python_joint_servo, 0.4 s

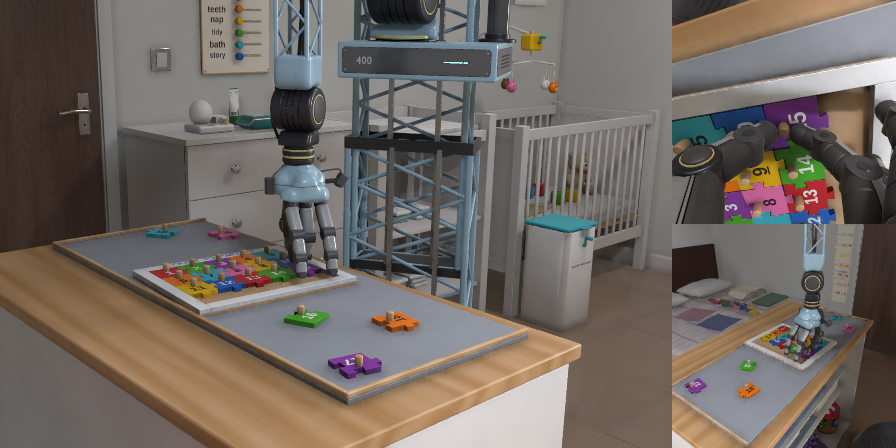R joints 10 56 0 124 -6 0 -45, 533 -79 49, 0 0 -100, 75 66 0, 11, tips 0 -18 176, 30 95 176, 0 16 178, -30 95 176. Torso joints 766. Base. Camera 1973 451 480, -93 -29 -24, -30 95 1
arm.servo_j([0.169, 0.981, 0.002, 2.167, -0.099, -0.008, -0.787])
arm.gripper.move(0.011)
arm.move_thumb(0.000, -0.018, 0.176)
arm.move_index(0.030, 0.095, 0.176)
arm.move_middle(0.000, 0.016, 0.178)
arm.move_ring(-0.030, 0.095, 0.176)
torso.move(0.766)
base.move(0.000, 0.000, 0.000)

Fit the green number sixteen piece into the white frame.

arm.servo_j([0.158, 0.912, 0.014, 2.156, -0.122, 0.073, -0.803])
arm.gripper.move(0.023)
arm.move_thumb(0.000, -0.024, 0.176)
arm.move_index(0.030, 0.116, 0.164)
arm.move_middle(0.000, 0.021, 0.178)
arm.move_ring(-0.030, 0.116, 0.164)
